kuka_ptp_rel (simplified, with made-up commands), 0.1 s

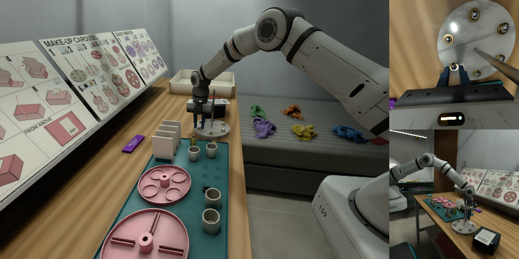R joints 51 60 68 0 52 50, 490 -525 41, 0 0 -100, -98 18 0, 23. Torso joints 502. Camera 469 288 483, 5 -87 -50, -100 -7 2

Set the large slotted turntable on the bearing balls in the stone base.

PTP_REL {A1 -0.58, A2 -1.75, A3 1.76, A4 -0.27, A5 -0.28, A6 0.24}
